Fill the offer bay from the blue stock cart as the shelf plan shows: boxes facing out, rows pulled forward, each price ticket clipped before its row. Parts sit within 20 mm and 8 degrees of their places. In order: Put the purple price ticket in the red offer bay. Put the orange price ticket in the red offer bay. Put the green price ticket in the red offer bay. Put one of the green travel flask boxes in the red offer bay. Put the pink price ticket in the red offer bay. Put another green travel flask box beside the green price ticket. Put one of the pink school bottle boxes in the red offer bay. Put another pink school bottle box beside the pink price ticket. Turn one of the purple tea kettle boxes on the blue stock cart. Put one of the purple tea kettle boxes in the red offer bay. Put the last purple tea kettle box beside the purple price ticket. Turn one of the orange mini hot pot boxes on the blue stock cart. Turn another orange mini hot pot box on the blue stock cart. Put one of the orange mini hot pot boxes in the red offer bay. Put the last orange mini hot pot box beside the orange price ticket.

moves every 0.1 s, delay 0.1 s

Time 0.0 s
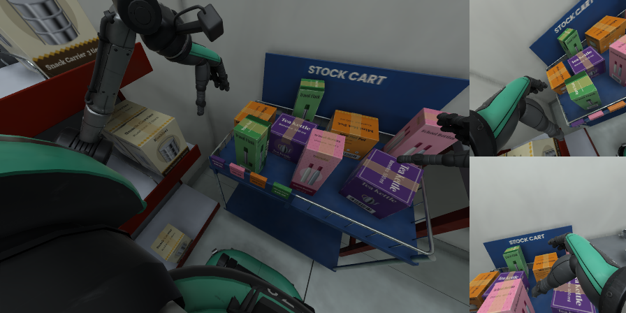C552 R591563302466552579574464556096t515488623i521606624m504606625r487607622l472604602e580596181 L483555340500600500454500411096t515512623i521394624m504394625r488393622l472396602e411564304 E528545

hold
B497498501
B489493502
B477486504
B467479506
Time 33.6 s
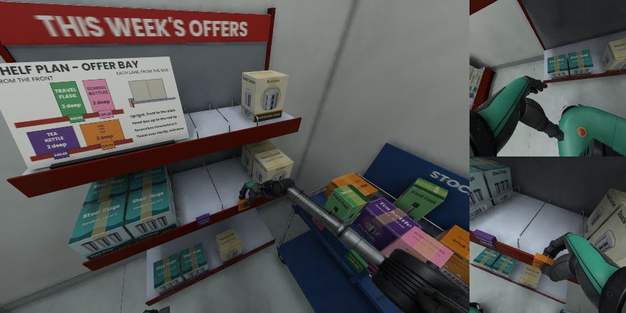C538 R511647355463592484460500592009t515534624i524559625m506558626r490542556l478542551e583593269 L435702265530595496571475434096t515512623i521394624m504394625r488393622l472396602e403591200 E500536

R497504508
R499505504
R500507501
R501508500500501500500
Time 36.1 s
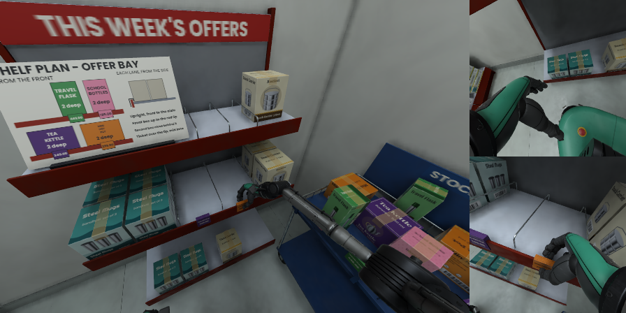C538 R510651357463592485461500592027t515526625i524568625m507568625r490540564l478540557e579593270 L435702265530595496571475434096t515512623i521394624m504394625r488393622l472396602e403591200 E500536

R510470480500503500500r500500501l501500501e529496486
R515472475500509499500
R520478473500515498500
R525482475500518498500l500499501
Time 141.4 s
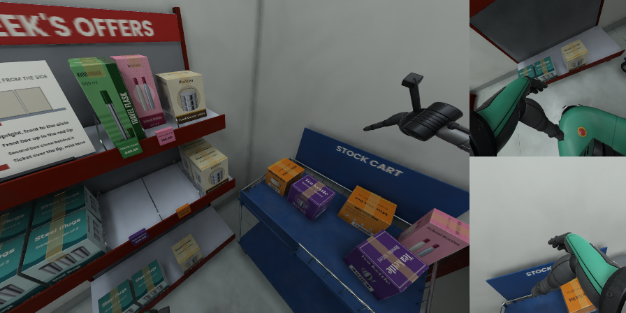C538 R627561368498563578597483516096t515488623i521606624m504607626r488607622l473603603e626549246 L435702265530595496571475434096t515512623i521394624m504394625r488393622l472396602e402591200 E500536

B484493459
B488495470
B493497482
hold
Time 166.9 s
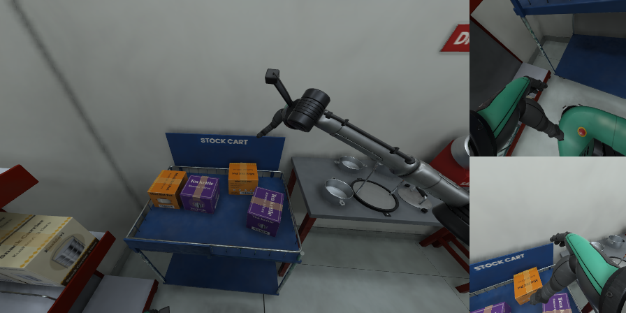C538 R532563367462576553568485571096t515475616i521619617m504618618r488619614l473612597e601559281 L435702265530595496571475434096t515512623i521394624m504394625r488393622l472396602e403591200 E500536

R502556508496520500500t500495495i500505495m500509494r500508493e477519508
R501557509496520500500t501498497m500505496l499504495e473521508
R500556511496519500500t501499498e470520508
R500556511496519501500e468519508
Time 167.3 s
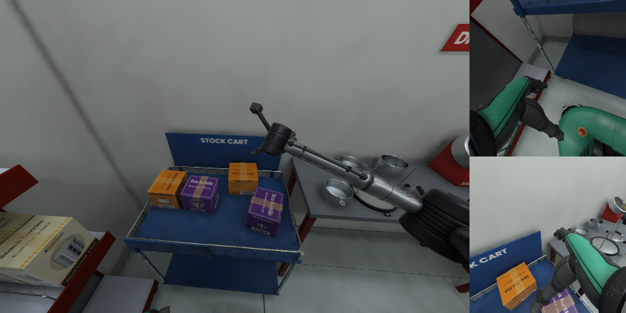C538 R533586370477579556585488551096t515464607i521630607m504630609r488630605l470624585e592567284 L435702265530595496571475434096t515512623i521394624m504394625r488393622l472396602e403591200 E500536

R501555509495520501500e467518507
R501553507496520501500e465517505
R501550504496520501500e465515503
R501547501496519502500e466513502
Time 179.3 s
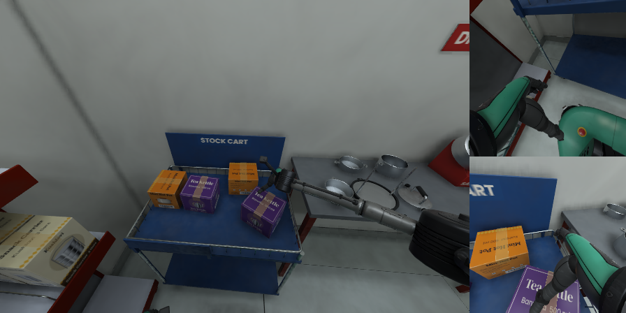C538 R540636373464588531565500576096t515464606i521630607m504630608r487631604l470624585e596573278 L435702265530595496571475434096t515512623i521394624m504394625r488393622l472396602e403591199 E500536

hold
hold
B500500503
B499501512
B498502525
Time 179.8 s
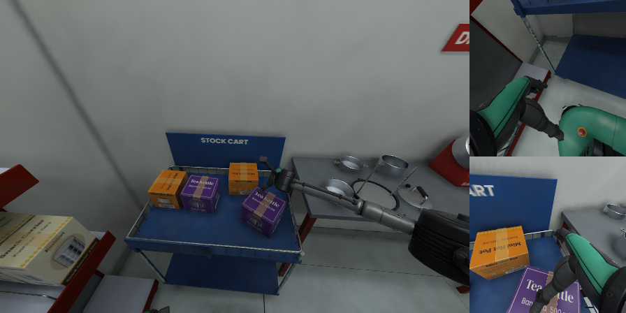C538 R540636373464588531565500576096t515464606i521630607m504630608r487631604l470624585e596573278 L435702265530595496571475434096t515512623i521394624m504394625r488393622l472396602e403591200 E500536

B496502539
B495503551
B494503562
B493504571
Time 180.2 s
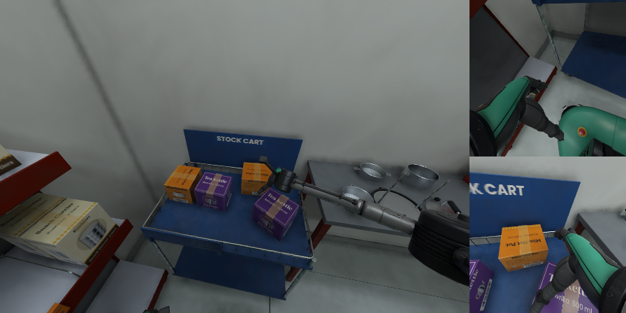C538 R540636373464588531565500576096t515464606i521630607m504630608r487631604l470624585e597573276 L435702265530595496571475434096t515512623i521394624m504394625r488393622l472396602e403591202 E500536

B492504578
B492505582
B492504583
B492504582
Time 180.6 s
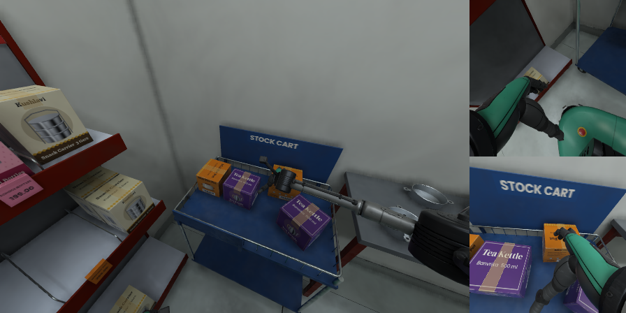C538 R540636373464588531565500576096t515464606i521630607m504630608r487631604l470624585e598573276 L435702265530595496571475434096t515512623i521394624m504394625r488393622l472396602e403591203 E500536

B492504579
B493504573
B494504564
B495503553
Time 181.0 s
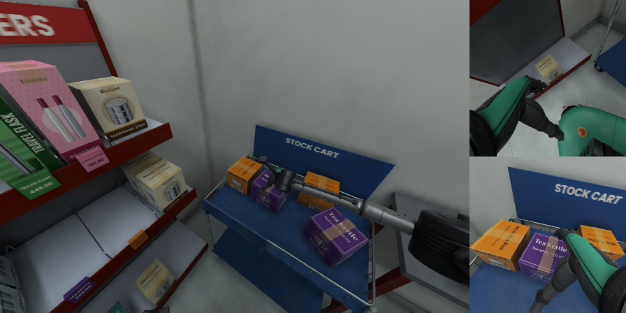C538 R540636373464588531565500576096t515464606i521630607m504630608r487631604l470624585e597573277 L435702265530595496571475434096t515512623i521394624m504394625r488393622l472396602e403591202 E500536

B496503542
B497502528
B499501514
hold
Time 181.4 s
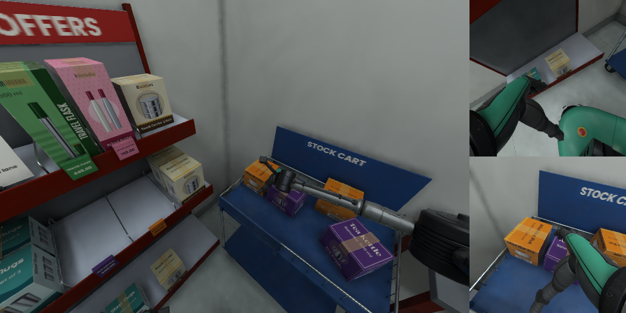C538 R540636373464588531565500576096t515464606i521630607m504630608r487631604l470624585e596573278 L435702265530595496571475434096t515512623i521394624m504394625r488393622l472396602e403591200 E500536

hold
hold
hold
hold
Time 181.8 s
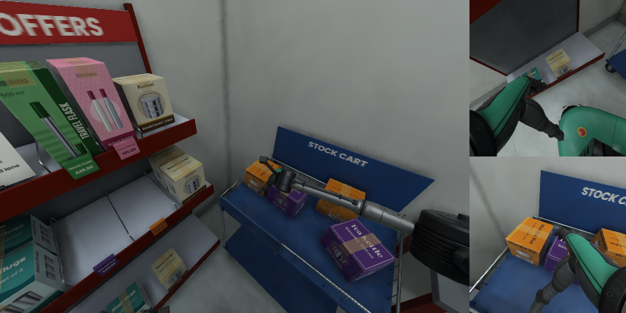C538 R540637373464588531565500576096t515464606i521630607m504630608r487631604l470624585e596573278 L435702265530595496571475434096t515512623i521394624m504394625r488393622l472396602e403591199 E500536

R509499502500501500500
R519499505500502500500
R532499508500503500500
R538500510500503500500
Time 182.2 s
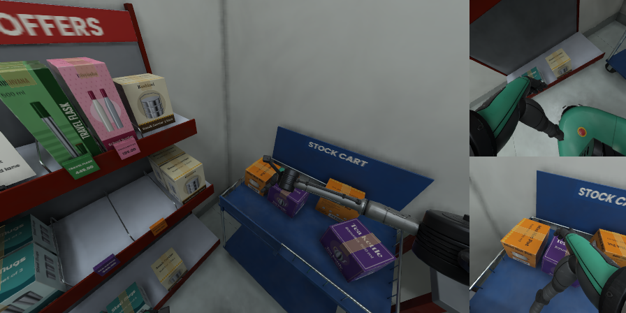C538 R545636375465588532567500575096t515464606i521630607m504630608r487631604l470624585e597573278 L435702265530595496571475434096t515512623i521394624m504394625r488393622l472396602e403591200 E500536

R544501512500505500500
R544504514500506500500e507494498
R541508514500506500500
R535511512500506500500
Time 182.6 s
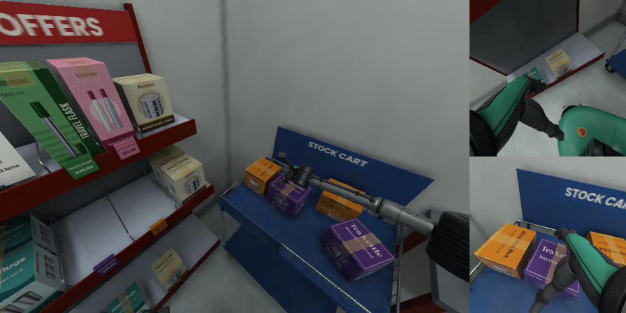C538 R562637380467588534571500570096t515464606i521630607m504630608r487631604l470624585e601571276 L435702265530595496571475434096t515512623i521394624m504394625r488393622l472396602e403591200 E500536

R524512509500505500500
R514512505500504500500
R506508502
hold
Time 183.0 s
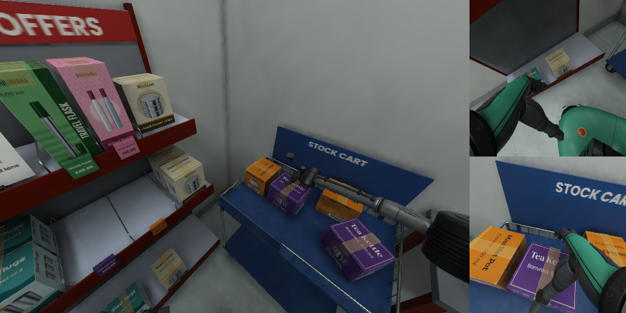C538 R570642383469588535575501566096t515464606i521630607m504630608r487631604l470624585e600571276 L435702265530595496571475434096t515512623i521394624m504394625r488393622l472396602e403591199 E500536

hold
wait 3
R499499501
hold
R499499500
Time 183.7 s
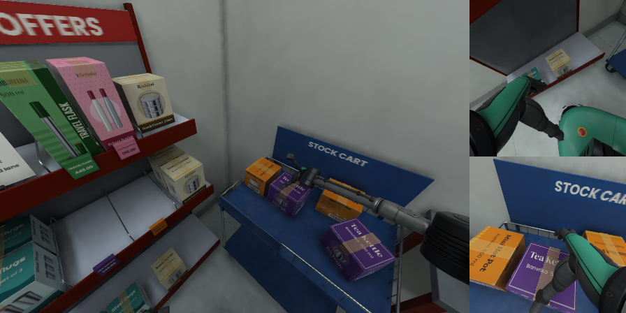C538 R571642383469588536576500565096t515464606i521630607m504630608r487631604l470624585e599572276 L435702265530595496571475434096t515512623i521394624m504394625r488393622l472396602e403591200 E500536

hold
hold
R500500500
R500504500
R500512500500499499500
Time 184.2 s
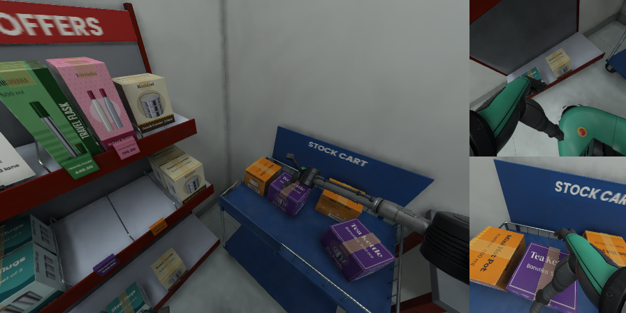C538 R571642383469588536576500565096t515464606i521630607m504630608r487631604l470624585e599572276 L435702265530595496571475434096t515512623i521394624m504394625r488393622l472396602e403591200 E500536

R501519500500498499500
R501522501500497500500
R501521500500498500500
R500518500
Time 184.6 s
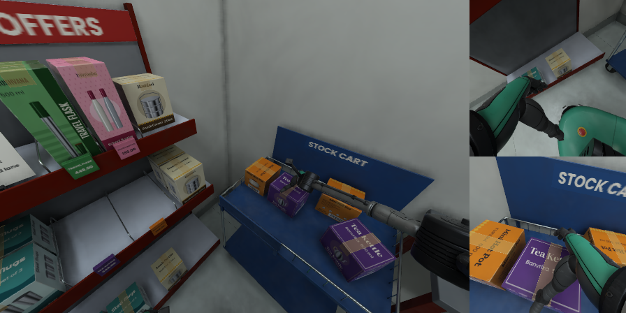C538 R571650383468588534574500568096t515464606i521630607m504630608r487631604l470624585e597574277 L435702265530595496571475434096t515512623i521394624m504394625r488393622l472396602e403591199 E500536

R501515500
R500512500e493502503
R500509499
R500506499500500500500l499501498
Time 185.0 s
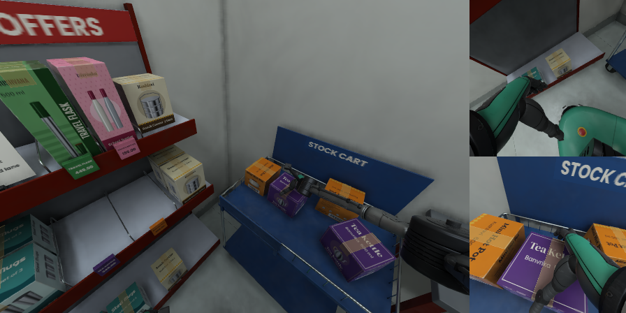C538 R571655384469588535573499568096t515463605i521630607m504630608r487631604l470625584e594577278 L435702265530595496571475434096t515512623i521394624m504394625r488393622l472396602e403591200 E500536

hold
Rt499501501l499501498
Rl499502498
Rt499503504i500497503m500497503r500497503l501497504
Rt499505505i500495504m500495504r500495505l501495506
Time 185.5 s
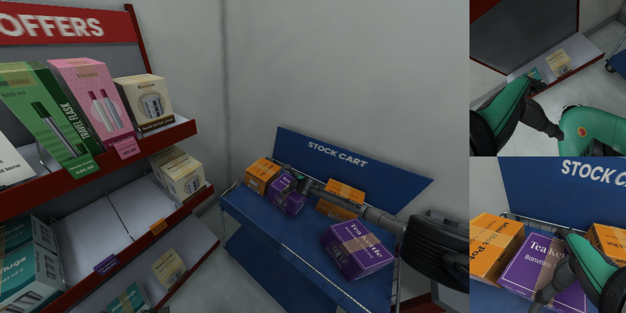C538 R571656383469589534573500568096t516463606i521630607m504630608r487631604l469626582e593576278 L435702265530595496571475434096t515512623i521394624m504394625r488393622l472396602e403591200 E500536

Ri500494505m500495504l500499501
Rt498505505i500494505m500495504r500495504
Ri500495504m500495504r500494504
Rt498500500m500495504r500499500
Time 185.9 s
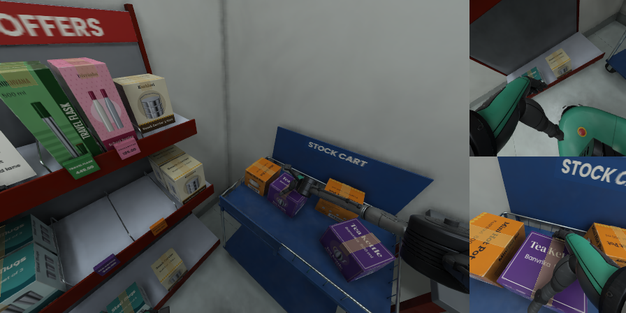C538 R571656383468588534573500568096t517465608i521624612m504624614r488626609l469625583e593576278 L435702265530595497571475434096t515512623i521394624m504394625r488393622l472396602e403591200 E500536

Ri500500499m500495504
Rt498507504i500496502m500499500r500499500
R499504499t497508505m500501498r499500500
R494505493m500501498
R489506486m500499500
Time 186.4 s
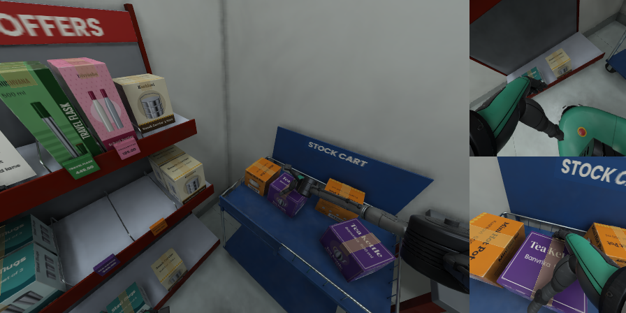C538 R571656383468588534573500568096t518465608i521623613m504623615r488625609l469625582e594576278 L435702265530595496571475434096t515512623i521394624m504394625r488393622l472396602e403591200 E500536

R485507479500500501500
R484508476i499494503r501498501l500499502
R483508476
R482508476
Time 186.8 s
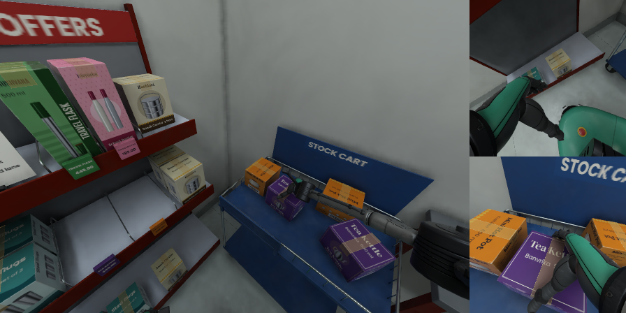C538 R566656377468588534573500568096t518466609i522624612m504624614r488627608l469626581e597577275 L435702265530595496571475434096t515512623i521394624m504394625r488393622l472396602e403591200 E500536

R482508476
R482508475500501501500
R482508475t497505503r499498501l501497503e505504492
R482508474
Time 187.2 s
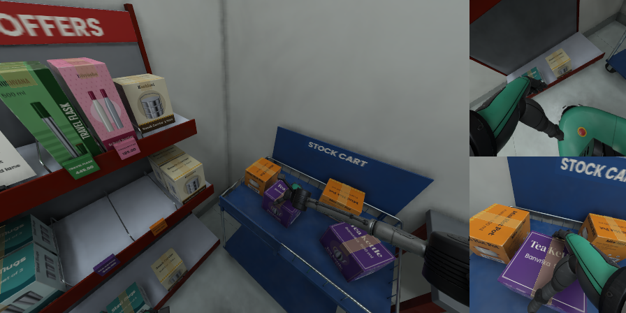C538 R560656369468588535574500568096t518466609i521624612m504624614r488626608l469627581e600579271 L435702265530595496571475434096t515512623i521394624m504394625r488393622l472396602e403591200 E500536

R483507475
R482507475
R483507476500496500500t495505503l501499502
R486507477500493500500
